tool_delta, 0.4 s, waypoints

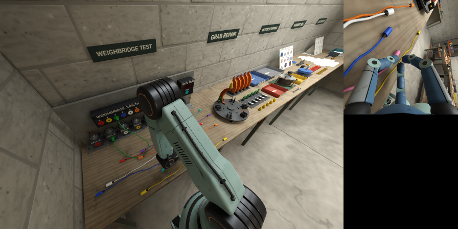R 154 672 374, 74 51 45, 66 -42 -62, 9, tips 0 -13 146, 10 6 146, -11 6 146. Base. Camera 1567, 0 69 72, 100 0 0

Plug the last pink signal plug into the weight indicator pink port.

R490502499507493498512t500495500i505503501m495503500 B500500500
